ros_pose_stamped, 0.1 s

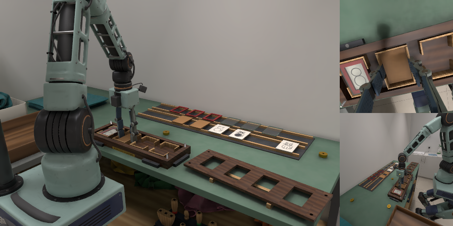R 396 190 34, 0 0 -100, 0 -100 0, 55. Base. Camera -336 -601 512, 73 58 -35, 61 -79 -3
pose: {position: {x: 0.3958, y: 0.1899, z: 0.0335}, orientation: {x: -1.000, y: 0.000, z: 0.002, w: 0.000}}
gripper: {position: 0.0550}
base: {forward: 0.0000, left: 0.0000, turn_left: 0.000}

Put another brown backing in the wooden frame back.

pose: {position: {x: 0.3957, y: 0.1898, z: 0.0336}, orientation: {x: -1.000, y: 0.000, z: 0.002, w: 0.000}}
gripper: {position: 0.0700}
